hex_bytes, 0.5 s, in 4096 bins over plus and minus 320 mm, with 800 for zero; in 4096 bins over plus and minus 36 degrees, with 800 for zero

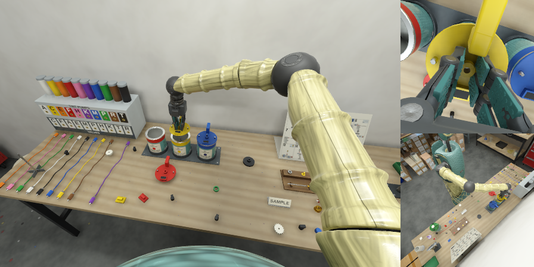R -111 611 714, -1 100 0, 99 0 -16, 18. Base. Camera 817, 0 68 73, 100 0 0

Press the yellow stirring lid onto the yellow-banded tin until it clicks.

7FC7FC823800800800FF7800800800
